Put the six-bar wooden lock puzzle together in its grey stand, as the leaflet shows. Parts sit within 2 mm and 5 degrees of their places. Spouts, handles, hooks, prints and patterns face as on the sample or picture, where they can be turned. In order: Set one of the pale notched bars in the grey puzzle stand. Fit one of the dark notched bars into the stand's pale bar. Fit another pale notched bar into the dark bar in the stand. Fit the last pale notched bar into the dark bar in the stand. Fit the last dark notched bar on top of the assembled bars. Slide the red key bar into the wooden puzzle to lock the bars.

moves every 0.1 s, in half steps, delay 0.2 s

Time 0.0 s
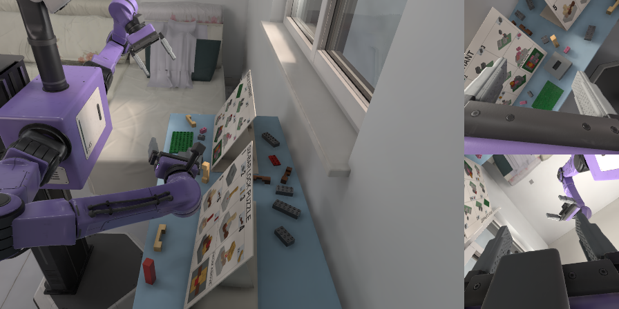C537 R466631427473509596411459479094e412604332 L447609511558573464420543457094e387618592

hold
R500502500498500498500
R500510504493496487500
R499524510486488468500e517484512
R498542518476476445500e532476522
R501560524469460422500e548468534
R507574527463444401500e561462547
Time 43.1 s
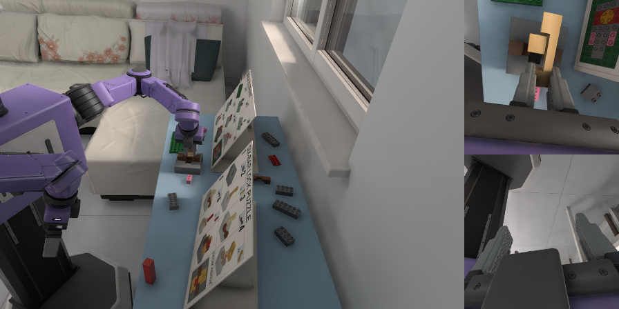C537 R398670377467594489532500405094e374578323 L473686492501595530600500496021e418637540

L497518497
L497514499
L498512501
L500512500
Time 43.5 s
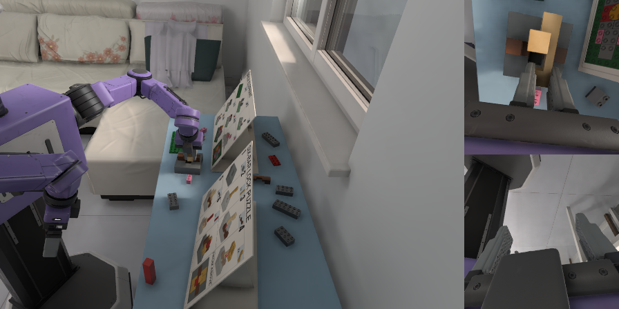C537 R398670377467594489532500405094e374578323 L472690491501596530600500496021e418637540

L499514498
L499512498
L499510498
L499506498
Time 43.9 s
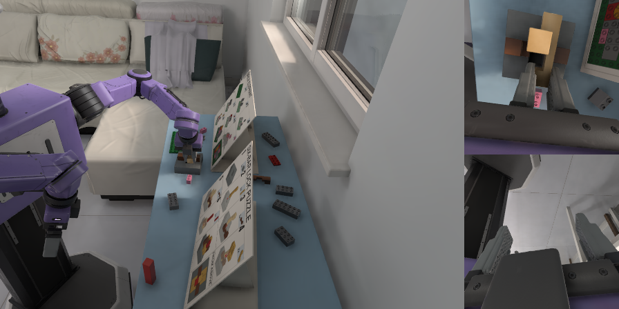C537 R398670377467594489532500405094e374578323 L472692491501596530600500496021e418638539

hold
hold
hold
L500500500500500500515
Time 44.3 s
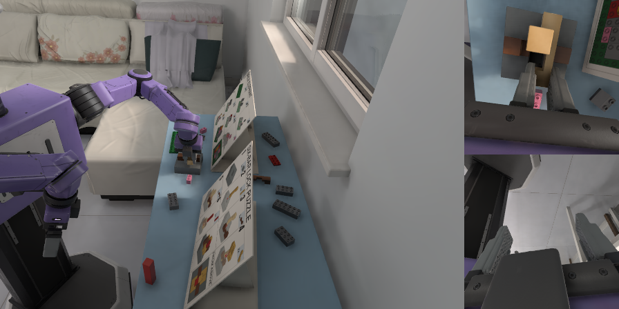C537 R398670377467594489532500405094e374578323 L472693491501595530600500495021e418638539

hold
hold
hold
hold
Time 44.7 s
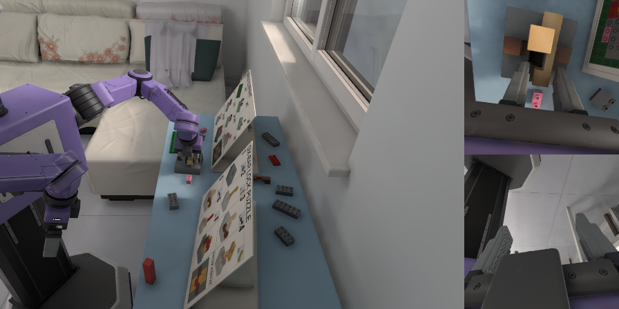C537 R398670377467594489532500405094e374578323 L472693491501595530600500495036e418638539

hold
L500478500
L499454503498502501500
L499426513494512502500
L495414532494522507500
L492426568493532509500
L487448598491534510500
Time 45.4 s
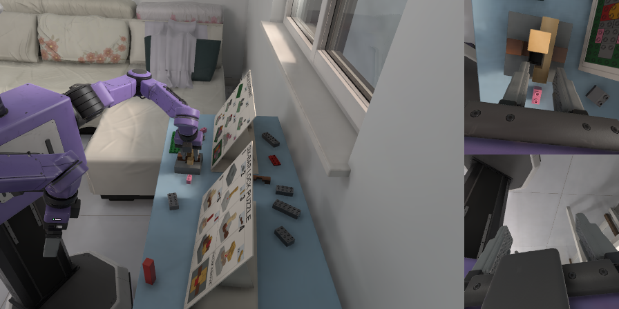C537 R398671377467594489532500405094e374578323 L472685492502596528600500492036e416638540

L485470620491534510500
L484480629491534510540
L485488632493534509540
L485494632492536507540
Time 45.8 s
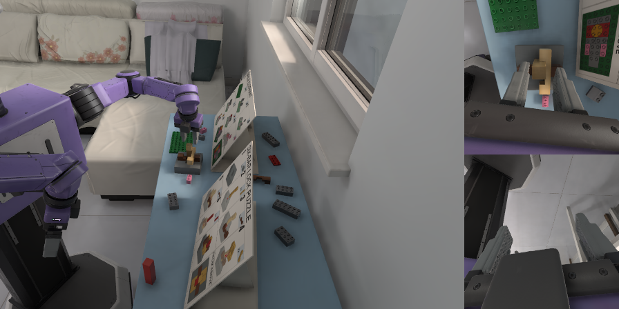C537 R398670377467594489532500405094e374578323 L470676508502598522596505473037e401641543

L483498633492536507518
L483500633491534506500
L483500633491534506500
L484502631493534505500
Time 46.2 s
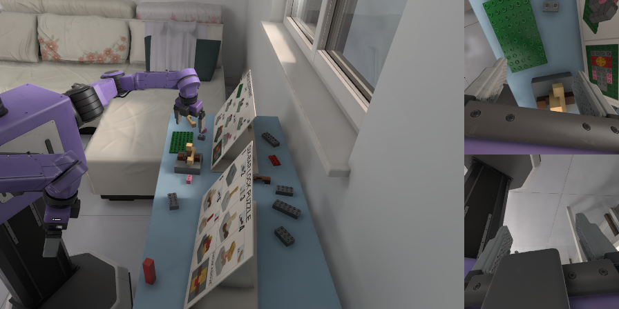C537 R398671377467594489532500405094e374578323 L468675529501599517588507453094e388642544

L484504631493534505500
L484508631493534505500
L484512631491536504500
L484518629491538504500
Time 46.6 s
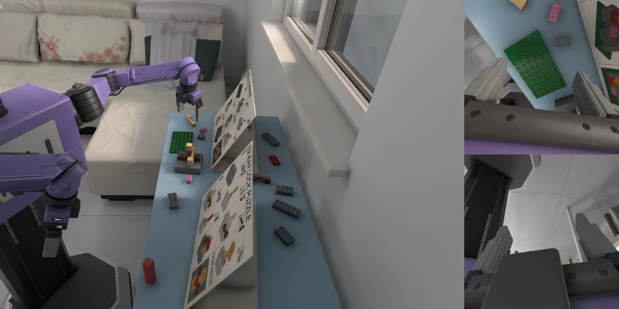C537 R398670377467594489532500405094e374578323 L465675552501599511577507437094e383640544

L485538615491538504500
L489560599493536503500
L493580569492534501500
L496588545494530500500
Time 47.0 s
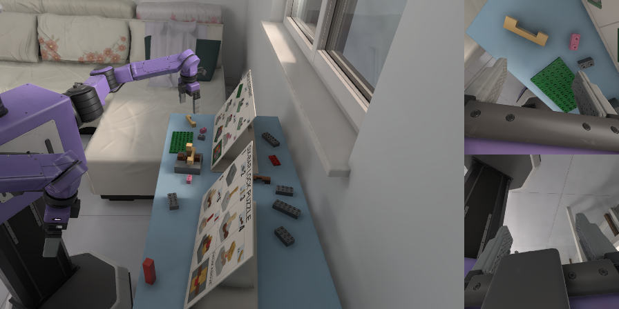C537 R398670377467594489532500405094e374578323 L463679572500600505562504421094e384639544

L497576525494524500500
L499556513498516501500
L500530506498510501500
hold
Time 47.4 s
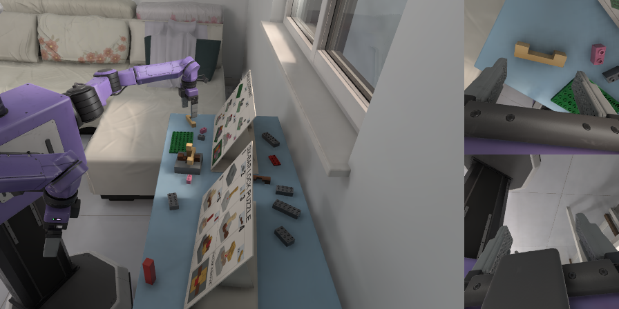C537 R398670377467594489532500405094e374578323 L462693580500600500548500412094e386642544

hold
hold
hold
hold
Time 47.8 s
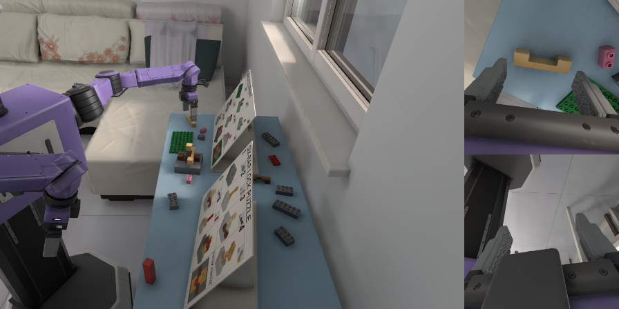C537 R398670377467594489532500405094e374578323 L462696581499600500545500411094e387642544

L500506500
L500512500
L500518500
L502522499
L502526499
L502528499
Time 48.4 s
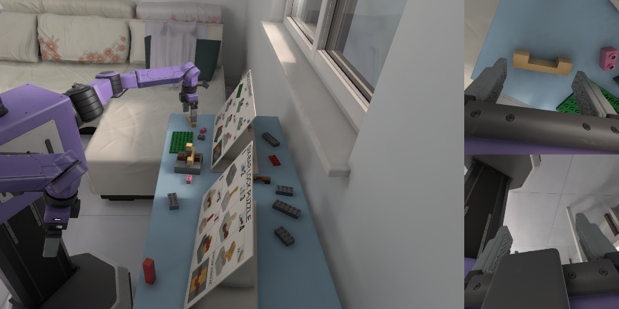C537 R398670377467594489532500405094e374578323 L462698581499600500545500411094e387643544

L499530498
L500528500
L498522501
L500516500
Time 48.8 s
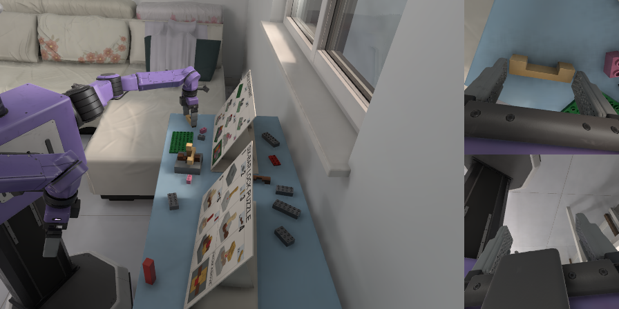C537 R398670377467594489532500405094e374578323 L462703581499600500545500411094e388645543

hold
hold
hold
L500500500499500498460
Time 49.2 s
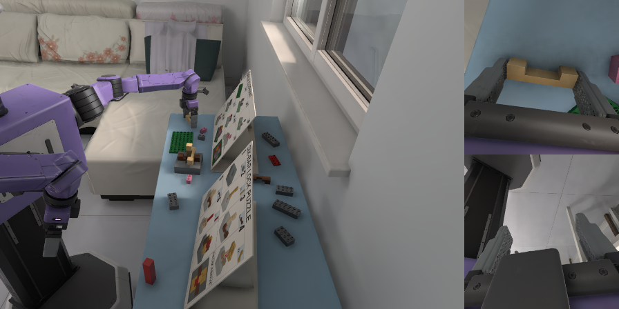C537 R398670377467594489532500405094e374578323 L462705581499600500545500411094e388646543

L500500500499500498460
L500500500500500500490
L500500500500500500490
L500500500500500500490
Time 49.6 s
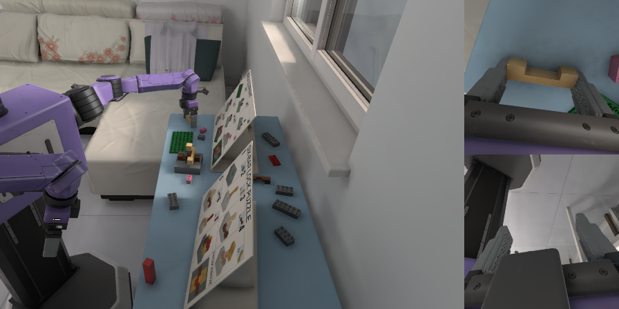C537 R398670377467594489532500405094e374578323 L462705581500600500545500411087e387646543

hold
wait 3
L499478498
L500456494500502500500
L501438465500508500500
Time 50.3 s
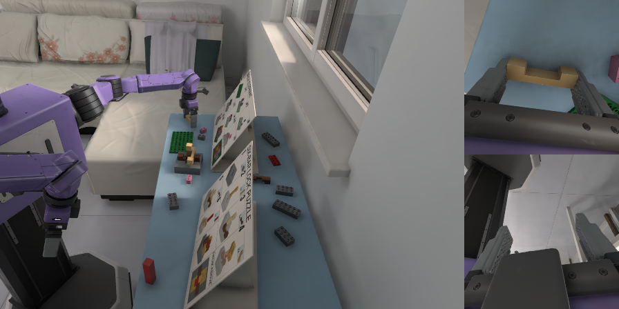C537 R398670377467594489532500405094e374578323 L462705581500600500545500411087e387646543

L503436430500514500500
L503440398500520500500
L504446383500522500500
L505452376500522500500
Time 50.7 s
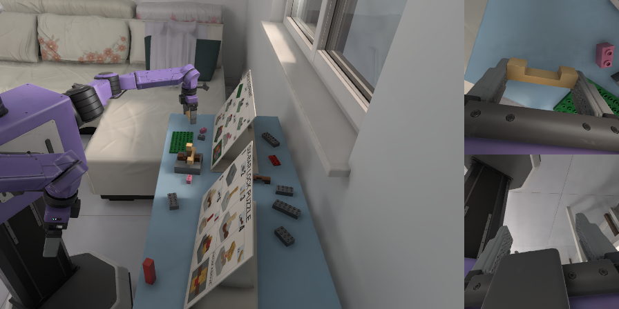C537 R398670377467594489532500405094e374578323 L462696574500600500540500409087e383643543

L504456374500520500500
L504456372498520501500
L504458372498520501500
L505458371498520501500
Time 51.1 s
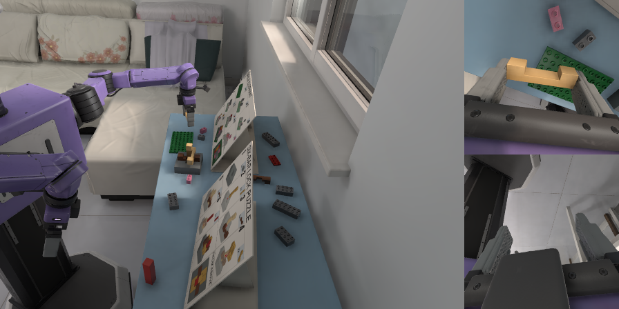C537 R398670377467594489532500405094e374578323 L463688554501600501529501404087e380641543

L505460371500522500500
L505462371500522500500
L505462369498522501500
L505466369498522501500
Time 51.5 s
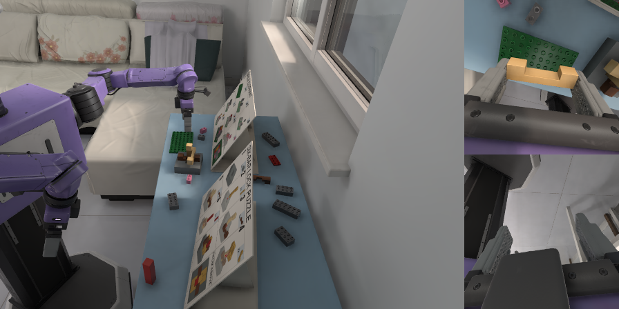C537 R398670377467594489532500405094e374578323 L464681533501600501517501401087e382640544

L505470371498522501500
L505482382500520500500
L504494400500518500500
L503512430500514500500
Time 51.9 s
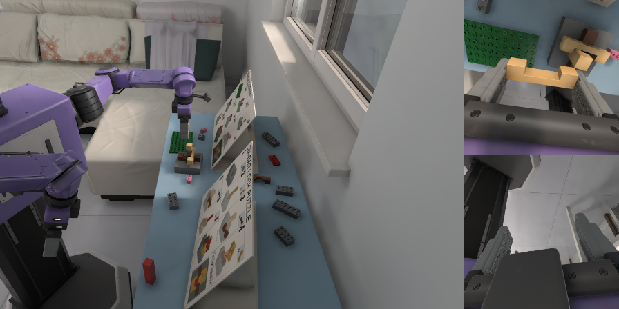C537 R398670377467594489532500405094e374578323 L465675511501600501504501400087e391639545

L500524461498510501500
L500522485498506501500
hold
hold
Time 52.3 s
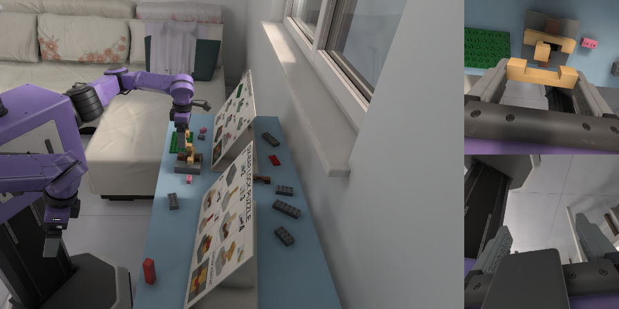C537 R398671377467594489532500405094e374578323 L465677500500600501496501400087e396639544

hold
L502508499
L503516501499500498500
L503530501
L502536499
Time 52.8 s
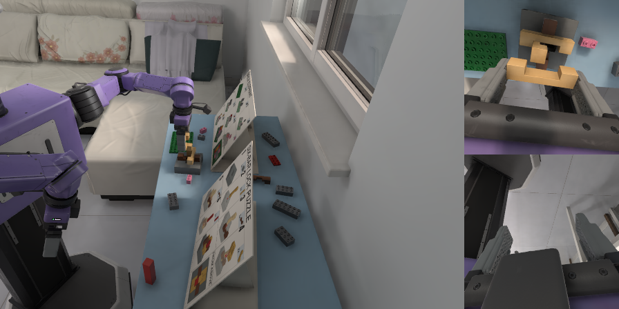C537 R398670377467594489532500405094e374578323 L465679499500600500496500400087e396639544

L502542499
L501542497
L501538497
L501532497
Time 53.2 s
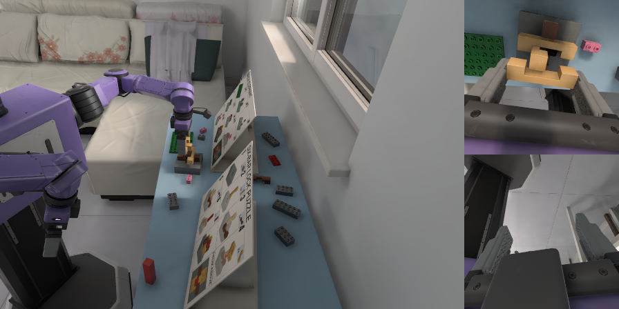C537 R398670377467594489532500405094e374578323 L466685499501600500496500400087e395641544

L502524499
L502518499
L502514499
L501512497
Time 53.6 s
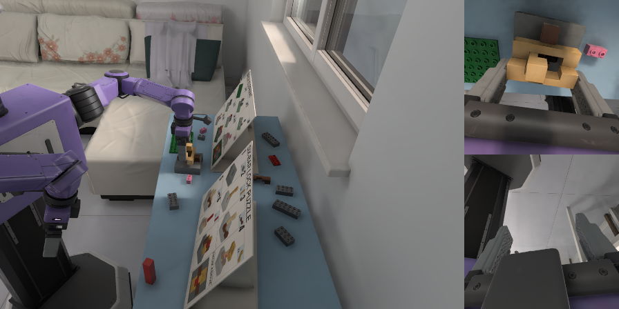C537 R398670377467594489532500405094e374578323 L466690499501600500496500400087e395642544

L501512497
L499514498
L499512498
L499510498
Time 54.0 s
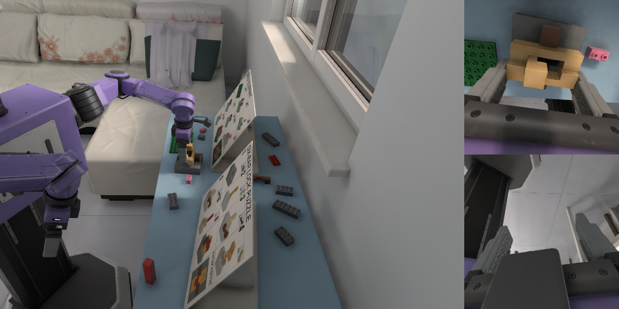C537 R398670377467594489532500405094e374578323 L466692499501600500496500400087e395642544

hold
hold
hold
L500500500500500500510
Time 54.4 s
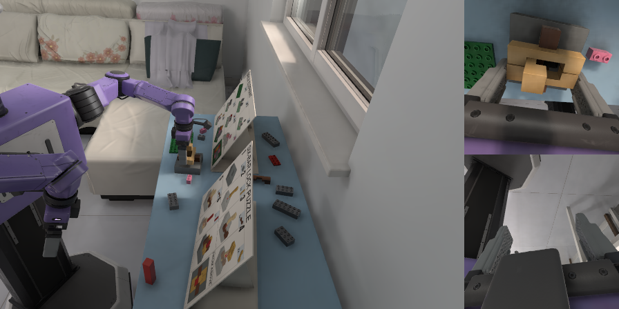C537 R398670377467594489532500405094e374578323 L466694499501600500496500400087e395642544

hold
hold
hold
hold
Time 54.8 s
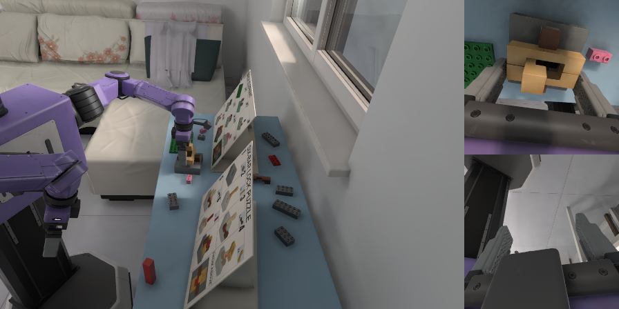C537 R398670377467594489532500405094e374578323 L466694499501600500496500400094e395642544

hold
L499476498
L499450498502498499500
L505418496502484499500
L512400491504470499500
L524390484504456499500
L535390475504452500500
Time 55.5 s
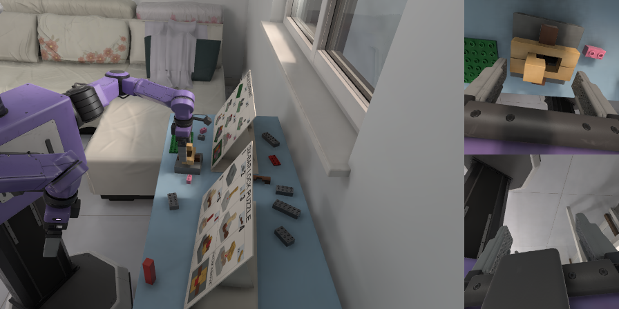C537 R398670377467594489532500405094e374578323 L467685498501600501500501400094e397640544

L558410456504450500500
L578436437504452500500
L596460428506452498500
L605472429506450498500
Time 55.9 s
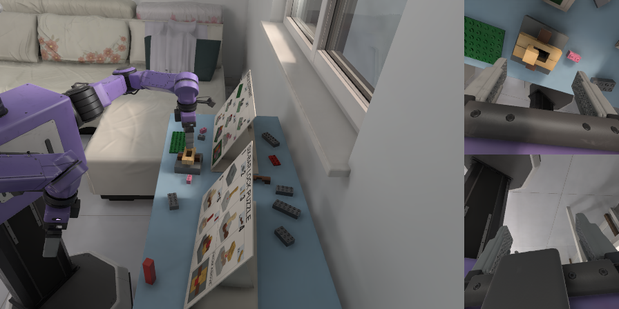C537 R398670377467594489532500405094e374578323 L473668494501600504527503404094e413634542

L611480437505450496500
L616488446505450496500
L621494459505452496500
L626500470505452496500
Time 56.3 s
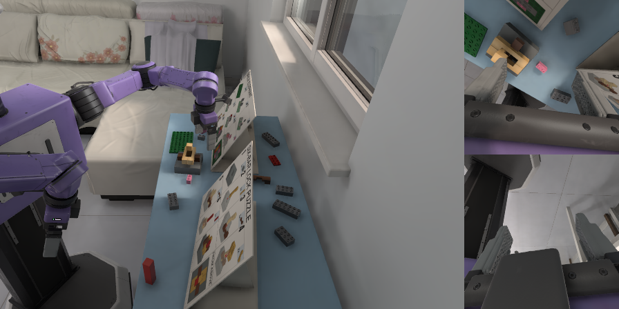C537 R398670377467594489532500405094e374578323 L491663482500600507553506416094e432624533

L628504482505450496500e578474420
L627512491505450496500e575482413
L626520498506454498500e571494406
L624532505507458497500e569496396
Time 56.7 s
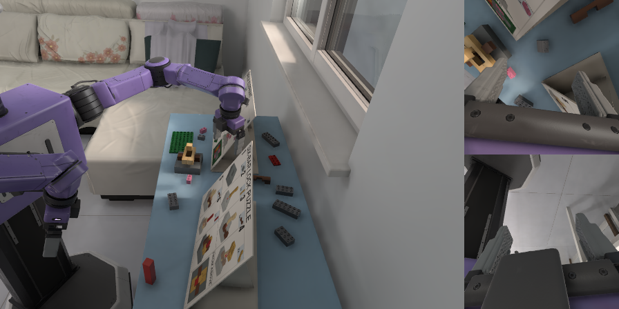C537 R398671377467594489532500405094e374578323 L512663477499599510575508434094e447618519

L611552510507460497500
L594578515509460494500
L569600518507458491500
L549612522508458488500
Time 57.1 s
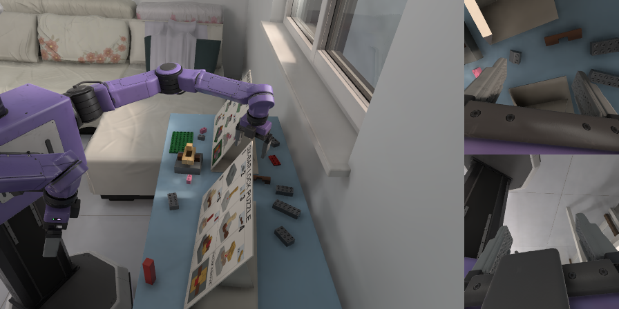C537 R398670377467594489532500405094e373578323 L531668477496599513589510456094e458618501

L528610521507458484500
L514598518505462485500
L503576514503472486500
L500552511502480489500
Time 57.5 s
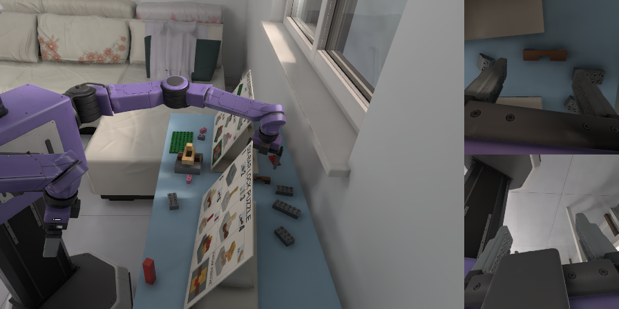C537 R398671377467594489532500405094e373578323 L539686480498599516598505479094e460627496

L498528507
hold
hold
hold
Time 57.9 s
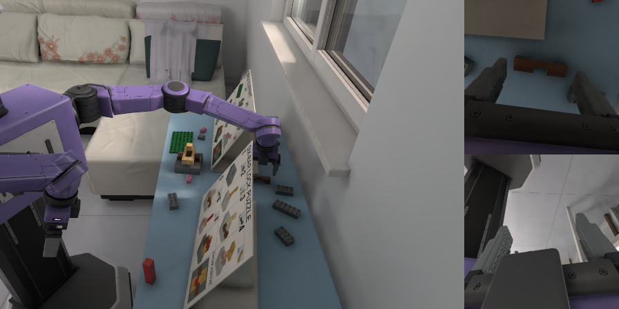C537 R398670377467594489532500405094e373578323 L539695481502598518600500490094e459630498

L498506501
L498512501498500501500
L498520501
L500524500
L500528500
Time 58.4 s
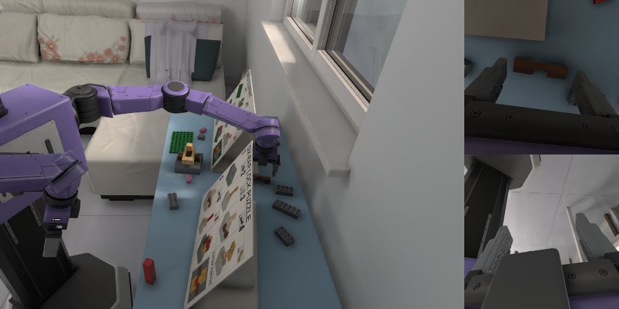C537 R398670377467594489532500405094e373578323 L539696481502599517600500491094e459630498

L500530500
L500530500
L500528500
L500522500
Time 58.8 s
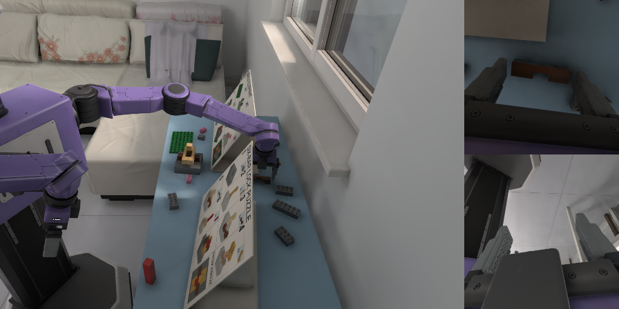C537 R398670377467594489532500405094e373578323 L539701482502599517600500491094e460632498

L500516500
L500508500
hold
hold
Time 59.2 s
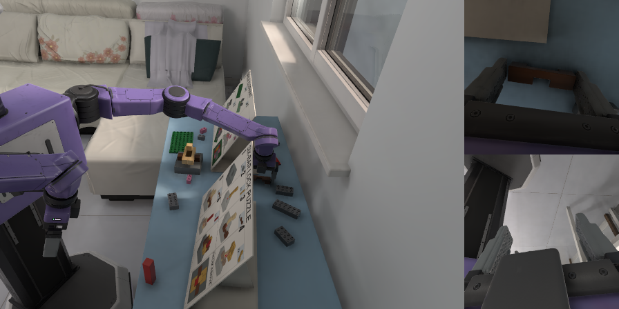C537 R398670377467594489532500405094e373578323 L539705481502599517600500491094e460634497

L500500500500500500460
L500500500500500500460
L500500500500500500460
L500500500500500500490
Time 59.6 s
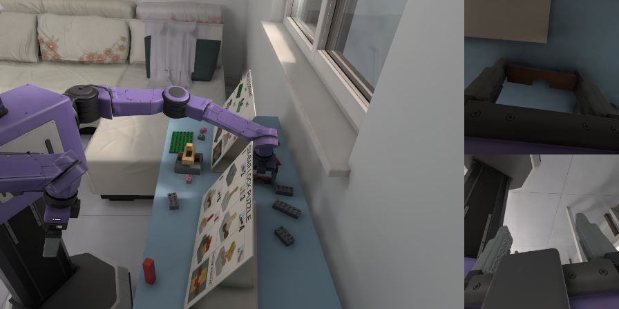C537 R398670377467594489532500405094e373578323 L539705481502599517600500491087e460634497

L500500500500500500490
L500500500500500500490
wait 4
L500474500
L500446500501500502500
L501406497501502513500
L499382496503506525500
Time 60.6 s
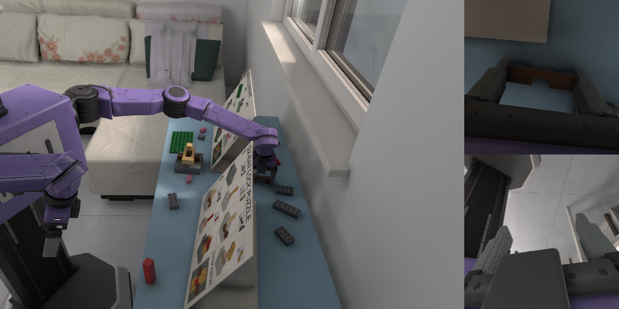C537 R398671377467594489532500405094e373578323 L539702481502599517600500490087e460632497

L488364492503506531500
L476358488503504529500
L457364489502500521500
L440380494500498515500
